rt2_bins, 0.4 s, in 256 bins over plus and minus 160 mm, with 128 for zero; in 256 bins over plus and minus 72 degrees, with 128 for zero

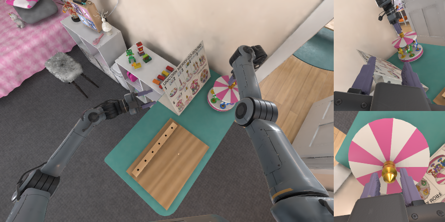R 624 -445 224, -1 0 -100, -7 100 0, 39. L 531 39 307, 29 -96 -7, -76 -18 -63, 50. Base. Head -6 69. Camera 216 -6 911, 36 -4 -93, -10 -100 0

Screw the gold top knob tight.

0 128 127 126 129 128 195 148 128 128 128 128 128 128 118 128 128 128 128 128
